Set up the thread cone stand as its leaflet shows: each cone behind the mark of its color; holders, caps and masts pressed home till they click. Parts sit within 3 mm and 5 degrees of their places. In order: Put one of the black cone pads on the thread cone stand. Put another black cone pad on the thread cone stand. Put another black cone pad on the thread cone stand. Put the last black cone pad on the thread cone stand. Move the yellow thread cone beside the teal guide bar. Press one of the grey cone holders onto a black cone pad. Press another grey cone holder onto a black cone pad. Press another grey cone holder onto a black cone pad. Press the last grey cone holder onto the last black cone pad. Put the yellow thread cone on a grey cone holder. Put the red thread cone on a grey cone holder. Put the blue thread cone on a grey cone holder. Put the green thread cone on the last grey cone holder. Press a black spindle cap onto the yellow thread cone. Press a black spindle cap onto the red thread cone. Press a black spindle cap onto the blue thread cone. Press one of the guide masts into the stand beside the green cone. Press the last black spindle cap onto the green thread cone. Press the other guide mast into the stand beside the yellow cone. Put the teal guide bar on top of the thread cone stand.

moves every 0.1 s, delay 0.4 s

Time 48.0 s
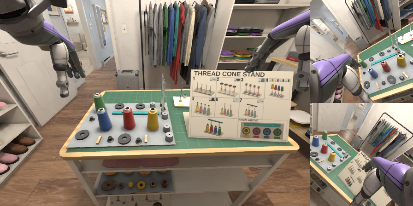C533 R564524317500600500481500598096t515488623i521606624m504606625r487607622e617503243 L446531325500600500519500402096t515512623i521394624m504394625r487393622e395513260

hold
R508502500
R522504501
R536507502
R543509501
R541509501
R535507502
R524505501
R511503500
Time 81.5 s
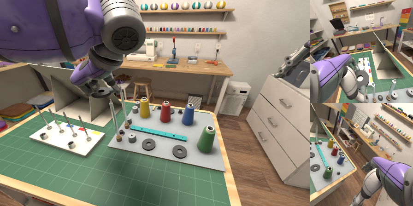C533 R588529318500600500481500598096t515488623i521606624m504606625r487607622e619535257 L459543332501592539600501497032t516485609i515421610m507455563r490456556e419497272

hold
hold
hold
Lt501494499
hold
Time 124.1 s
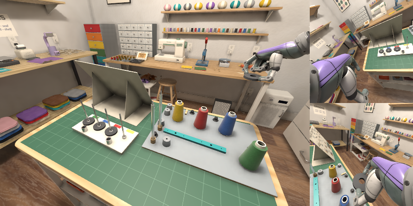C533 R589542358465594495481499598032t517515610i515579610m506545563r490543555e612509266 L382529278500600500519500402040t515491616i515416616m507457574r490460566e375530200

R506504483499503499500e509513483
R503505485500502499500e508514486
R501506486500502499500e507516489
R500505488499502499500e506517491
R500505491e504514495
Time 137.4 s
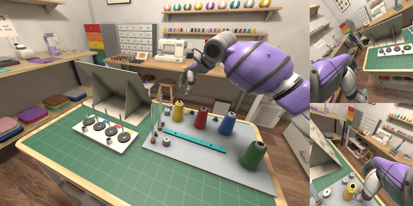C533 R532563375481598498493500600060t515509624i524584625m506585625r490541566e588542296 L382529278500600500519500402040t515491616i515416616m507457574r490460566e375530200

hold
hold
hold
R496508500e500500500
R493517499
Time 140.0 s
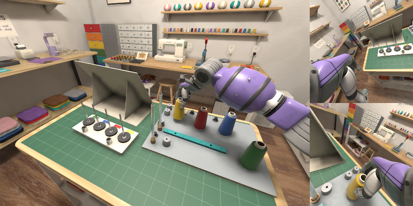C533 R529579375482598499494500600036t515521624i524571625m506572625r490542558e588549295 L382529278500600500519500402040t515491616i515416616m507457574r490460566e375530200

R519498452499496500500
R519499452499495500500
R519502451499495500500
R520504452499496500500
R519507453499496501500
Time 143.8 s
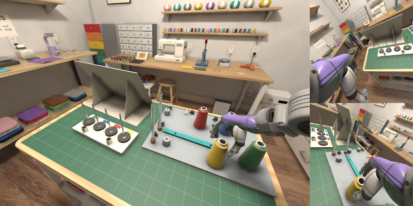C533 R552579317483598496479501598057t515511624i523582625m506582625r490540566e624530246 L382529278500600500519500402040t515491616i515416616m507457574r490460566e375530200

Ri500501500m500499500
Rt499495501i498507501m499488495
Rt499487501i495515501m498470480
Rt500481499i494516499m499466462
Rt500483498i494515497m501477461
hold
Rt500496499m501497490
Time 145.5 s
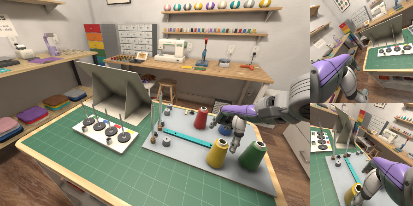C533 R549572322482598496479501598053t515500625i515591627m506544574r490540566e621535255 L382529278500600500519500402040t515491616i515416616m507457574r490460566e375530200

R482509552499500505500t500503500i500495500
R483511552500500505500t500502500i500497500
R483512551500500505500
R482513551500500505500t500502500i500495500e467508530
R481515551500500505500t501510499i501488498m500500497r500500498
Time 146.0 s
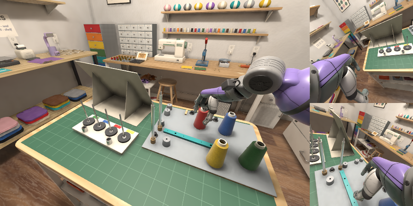C533 R540572344476597494478501598033t515514624i515580626m506544574r490540566e611543273 L382529278500600500519500402040t515491616i515416616m507457574r490460566e375530200

R481517550501500505500t500501500i499501500m500499500r500500501
R482519545501500505500i499505500m500500501r500500501
R482521540501500504500
R485521529501501502500t500498500i500502500
R488520517501501501500
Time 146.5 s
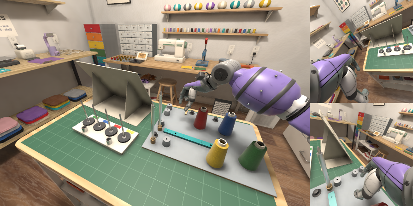C533 R530578371468594491477501597025t515518624i516572625m506544573r490540565e593549291 L382529278500600500519500402040t515491616i515416616m507457574r490460566e375530200

R494515507
R498508503
hold
R500500500500500500500
hold
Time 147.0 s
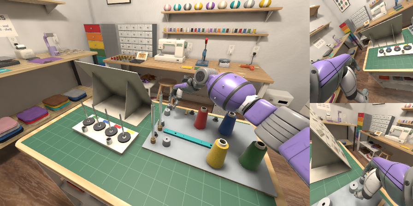C533 R520589389462592490476500597028t515517624i515577625m506544574r490540566e573553301 L382529278500600500519500402040t515491616i515416616m507457574r490460566e375530200

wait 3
R496506499
R491513498
R490518497
R493518498t500503500i500498500
R496516499t500509500i500492500
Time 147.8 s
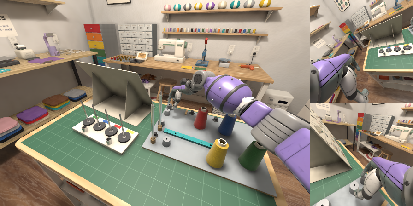C533 R520591389462592491477500597028t515517624i515577625m506544574r490540566e573554301 L382529278500600500519500402040t515491616i515416616m507457574r490460566e375530200

R499512500t500512500i500488500
R500507500t500502500i500498500
R500503500t501507499i501493499m500500498r500500498
Rt501513497i502488497m500500497r500500497
Rt501517495i502483495m500500497r500500497
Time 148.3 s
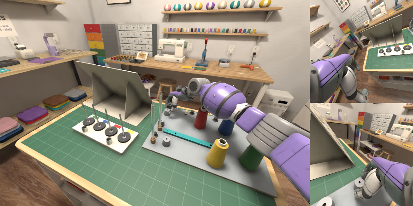C533 R516599388462592491476500597020t515523624i515572625m506544574r490540566e571558301 L382529278500600500519500402040t515491616i515416616m507457574r490460566e375530200

Rm500500497r500500497
Rt501516496i502484496m500500497r500500497
Rm500500497r500500497
Rm500500497r500501497
R500499500m500500497r500501497
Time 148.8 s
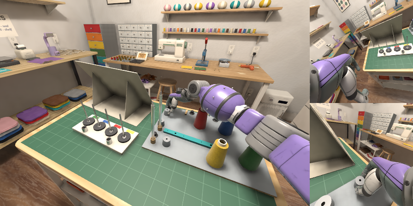C533 R516600388462592491477500597014t515527624i516567625m506544572r490540563e571558300 L382529278500600500519500402040t515491616i515416616m507457574r490460566e375530200

R497489499
R494477498m500500497r500501498
R490464496500501500500e505483503
R486457493500502500500
R481452488500502500500i502484495m500501498r500501499
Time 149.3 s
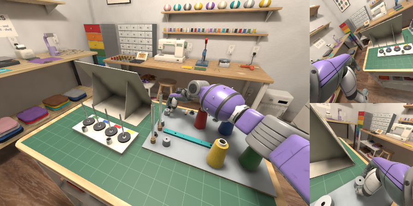C533 R516600388462592491477500597013t515527624i516567625m506544567r490541559e571558300 L382529278500600500519500402040t515491616i515416616m507457574r490460566e375530200

R476452484500502500500
R474455480500502500500
R471459476499502500500
R468464472499502500500
R465468469500502500500e493485504
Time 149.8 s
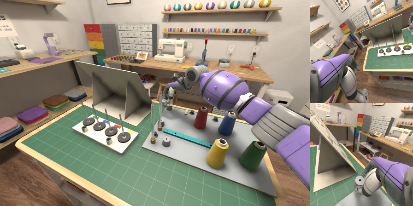C533 R509579384462592492479500598014t515527624i516567625m507545563r490543556e573549302 L382529278500600500519500402040t515491616i515416616m507457574r490460566e375530200

R463473465500502500500e492486504
R463477463
R462483462499501500500
R462487462
R463494463
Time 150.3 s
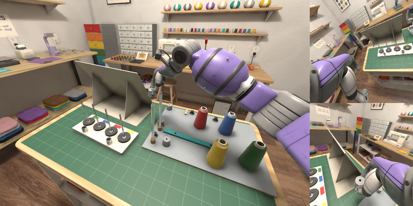C533 R494561372461592494483500599014t515527624i515567625m507545562r490543556e571543304 L382529278500600500519500402040t515491616i515416616m507457574r490460566e375530200

R468502467500500500500
R475512475e488503502
R483520483
R491523490
R496521496
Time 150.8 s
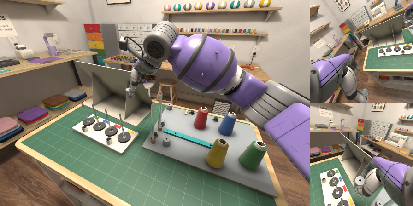C533 R473552350461592494485500599014t515527624i515567625m507545562r490543556e560539307 L382529278500600500519500402040t515491616i515416616m507457574r490460566e375530200

R499513499
R500505500
hold
hold
hold
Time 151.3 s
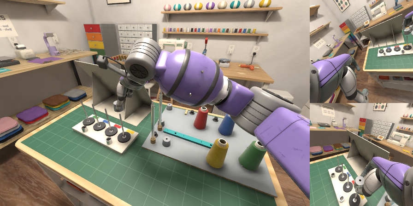C533 R466561343461592495485500599014t515527624i515567625m507545562r490543556e559543307 L382529278500600500519500402040t515491616i515416616m507457574r490460566e375530200

R501504500
R501508500
R500510500
R500511500
R500515500
R500521500
R500530500
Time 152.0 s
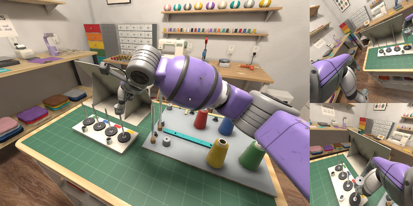C533 R466565343461592494485500599014t515527624i515567625m507545562r490543556e559545306 L382529278500600500519500402040t515491616i515416616m507457574r490460566e375530200

R500537500e505517495
R500542500e505518494
R500540501
R500533500
R500525500
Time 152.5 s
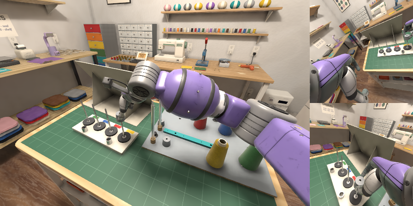C533 R466576343461592494485500599014t515527624i515567625m507545562r490543556e561552305 L382529278500600500519500402040t515491616i515416616m507457574r490460566e375530200

R500518500
R501515500
R500513501t500518495i502486496
R500514500
R500513500
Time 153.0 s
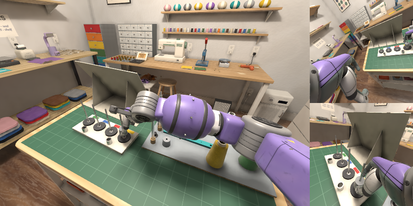C533 R466592344461592494485500599014t516527624i515566625m507545562r490543556e562560303 L382529278500600500519500402040t515491616i515416616m507457574r490460566e375530200

Rt498517495
hold
hold
R500501500
R500498500
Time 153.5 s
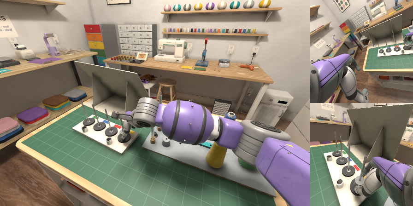C533 R466597344461592495485499599014t517527624i516566625m507545562r490543556e562562302 L382529278500600500519500402040t515491616i515416616m507457574r490460566e375530200

R500498500
hold
R500498501
hold
hold
R500497501
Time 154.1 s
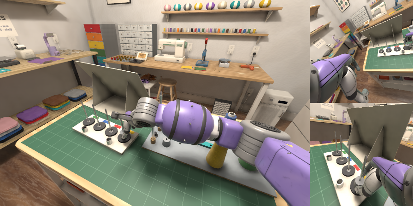C533 R466597343461592494485500599014t516527624i515567625m507545562r490543556e562562302 L382529278500600500519500402040t515491616i515416616m507457574r490460566e375530200

hold
R500497501
hold
R500497500500500501500
hold
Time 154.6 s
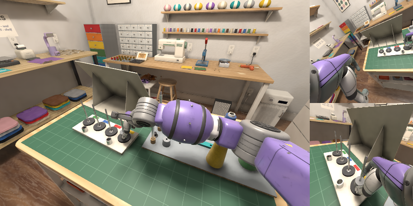C533 R466596343461592494485500599014t515527624i515567625m507545562r490543556e562562302 L382529278500600500519500402040t515491616i515416616m507457574r490460566e375530200

Rt500513496i501489497
R501498501t500504499i500496499
R501499501t500499500i500501500
R501500500t501499500
Rt501499500i501502500
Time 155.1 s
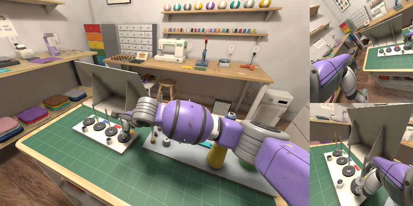C533 R466596343461592494485500599014t514527624i515567625m507545562r490543556e562562301 L382529278500600500519500402040t515491616i515416616m507457574r490460566e375530200

Rt501499500i501503500
R500501500t500494500i500506500m500499502r500499502
Rt500494500m500499506r500499505
Ri499504500m500499508r500497506
R500498500m500499507r500498506
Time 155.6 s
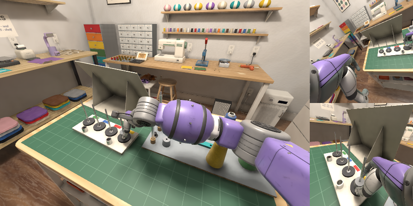C533 R466596344460592494485500599018t514524624i515568625m507545562r490543556e562562302 L382529278500600500519500402040t515491616i515416616m507457574r490460566e375530200

R500486500t501498500i500502500m500500505r500499505e500490504
R500471500m500500503e500482507
R501457501t500499500m500500502e499477508
R503450502r500500501e498475507
R505445503500498500500e498471507
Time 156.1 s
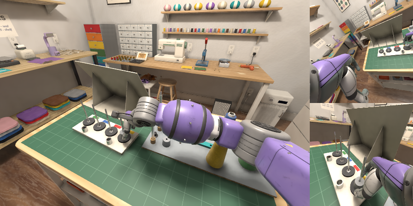C533 R466596344461592494485500599026t515518624i515575625m507543570r490540562e562562302 L382529278500600500519500402040t515491616i515416616m507457574r490460566e375530200

R506446504500496499500e500470506
R510446507500494499500
R513446510500492500500
R518450514499491500500
R523455517499490500500
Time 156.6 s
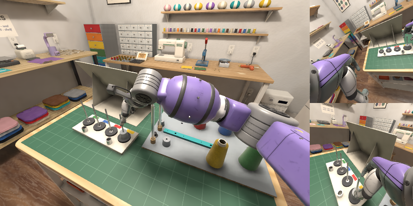C533 R467574344461592494484500599028t515517624i515576625m507543574r490540566e562550305 L382529278500600500519500402040t515491616i515416616m507457574r490460566e375530200

R529465520500490500500
R533476523501490500500
R537489527500490500500
R541500530500489500500e513499496
R543512530500488500500e513502496
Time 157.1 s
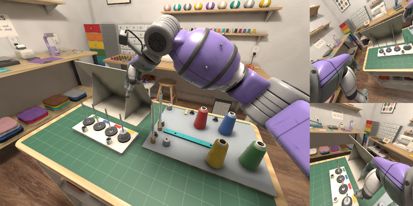C533 R476547350463592488470501595028t515517624i515576625m507543574r490540566e564536306 L382529278500600500519500402040t515491616i515416616m507457574r490460566e375530200

R542520529500488500500
R536530524500489500500
R530538520501489500500
R522546513501489500500
R516551508500489500500
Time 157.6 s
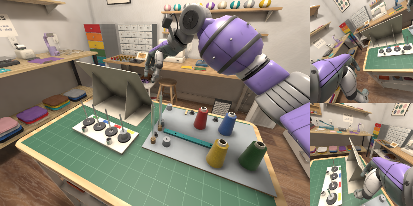C533 R498544365466592480450500587028t515517624i515576625m507543574r490540566e571535304 L382529278500600500519500402040t515491616i515416616m507457574r490460566e375530200

R508554503500490499500
R502554498501491499500
R497549495501492500500
R496544493500494500500
R495532494500496500500e500513497
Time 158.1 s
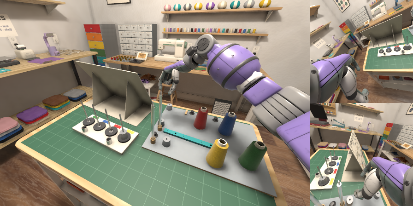C533 R511563373470592474435500576028t515517624i515576625m507543574r490540566e571543304 L382529278500600500519500402040t515491616i515416616m507457574r490460566e375530200

R496523495
R498511498
R500504499
R500500500
hold
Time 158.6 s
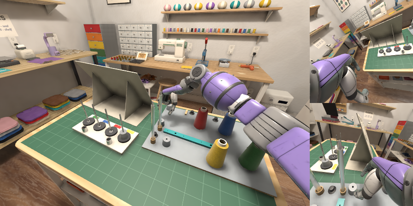C533 R510588370474592471425500567028t515517624i515576625m507543574r490540566e569554302 L382529278500600500519500402040t515491616i515416616m507457574r490460566e375530200

hold
R497506496
R494513492
R494518492
R495518495t500503500i500498500
R497516497t500509500i500493500
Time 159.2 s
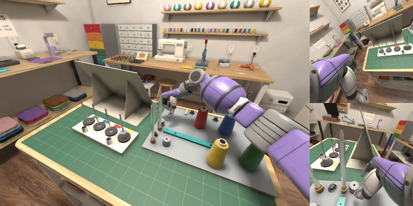C533 R509591369474592471425500567028t515517624i515576625m507543574r490540566e570556302 L382529278500600500519500402040t515491616i515416616m507457574r490460566e375530200

R498513499t500512500i500489500
R500507500t500502500i500499500
Rt501507499i501493499m500500499r500500498
R500501500t501513497i502487497m500500497r500500497
Rt501517496i502483496r500500497
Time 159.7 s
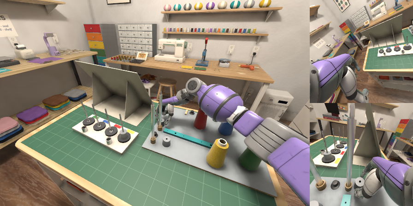C533 R507600367474592471425500567017t515525624i515570625m507543574r490540566e570561300 L382529278500600500519500402040t515491616i515416616m507457574r490460566e375530200

Rm500500497r500500497
Rt501517495i501485496m500500497r500500497
Rm500500497r500500497
Rm500500497r500501497
R501499500i503484495m500500497r500501497
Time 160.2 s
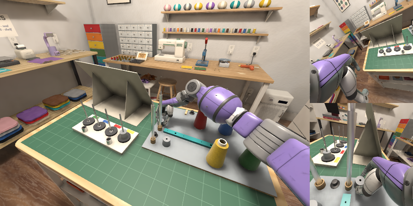C533 R507600367474592471425500567013t515527624i516566625m507543571r490540562e570561300 L382529278500600500519500402040t515491616i515416616m507457574r490460566e375530200

R502493501
R502484503m500500497r500501498
R503473504
R503465504
R503458503m500501499r500501499
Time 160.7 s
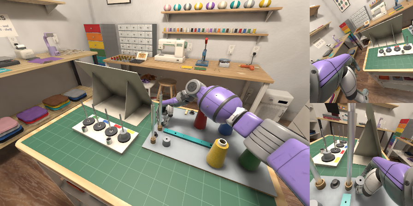C533 R507599367474592471425500567012t515528624i516567625m507543566r490541558e570561300 L382529278500600500519500402040t515491616i515416616m507457574r490460566e375530200

R502452503
R501450501e499472507
R499449500
R499449499
R498450498
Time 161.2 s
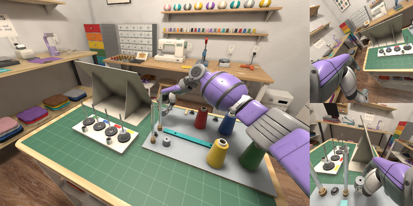C533 R508583368474592471425500567013t515528624i516567625m507544563r490543556e570554302 L382529278500600500519500402040t515491616i515416616m507457574r490460566e375530200

R498448498
R498450498
R498452497
R498453497t503516495m500501500
R498461497
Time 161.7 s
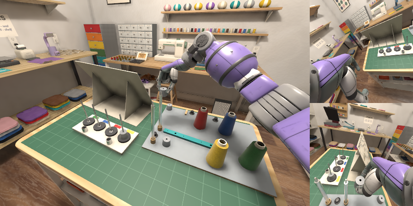C533 R508556368474592471425500567013t515528624i516567625m507544563r490543556e569540305 L382529278500600500519500402040t515491616i515416616m507457574r490460566e375530200

R498469498
R498483499
R499494500
hold
hold
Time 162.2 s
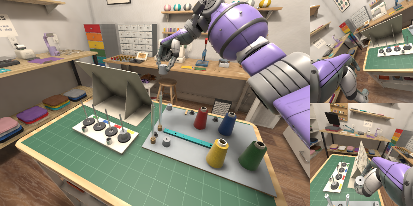C533 R507531367474592471425500567013t516528624i516567625m507545563r490543556e561523306 L382529278500600500519500402040t515491616i515416616m507457574r490460566e375530200

hold
B500502499
B500506498
B501510496
B502515494
B502519493
